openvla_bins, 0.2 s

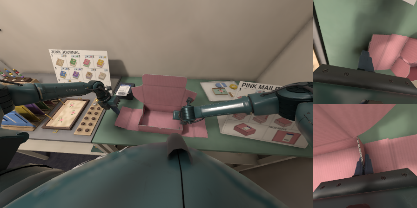R 151 84 654, 6 20 98, 99 9 -8, 3. L -248 52 668, 26 67 70, 95 -6 -30, 0. Base. Head 9 50. Camera 576, 0 -65 -76

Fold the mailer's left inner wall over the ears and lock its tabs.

128 128 128 128 128 128 0 134 124 121 125 141 117 0 128 128 128 128 128
